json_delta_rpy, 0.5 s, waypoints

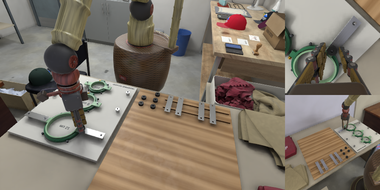R 642 199 61, 1 0 -100, 49 87 0, 33. Base. Camera 832 615 559, -62 -45 -64, -61 79 4

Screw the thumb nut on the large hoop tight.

{"arm": {"position": {"x": -0.1, "y": 0.1, "z": -0.2}, "rotation": {"roll": 0.0, "pitch": 0.0, "yaw": -3.3}, "grip": 0.16}, "base": {"forward": 0.1, "left": 0.0, "turn_left": 0.0}}
